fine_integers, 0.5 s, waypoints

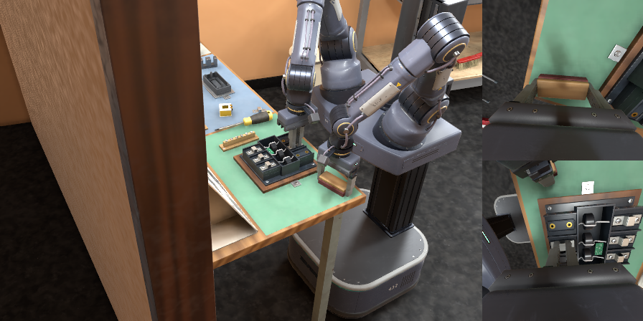R 399 50 925, 0 0 -100, 100 -1 0, 11. L 372 215 873, 0 0 -100, 27 -96 0, 89. Base. Camera 1171 1066 1915, -38 -66 -64, -87 50 0
39942,5034,92460,22334,22066,-3,1108,37200,21491,87348,-31121,-4274,64,8924,0,0,0

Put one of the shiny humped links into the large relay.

39988,5001,92276,22397,22118,15,0,37206,21477,87432,-31118,-4273,66,7930,7,18,-1
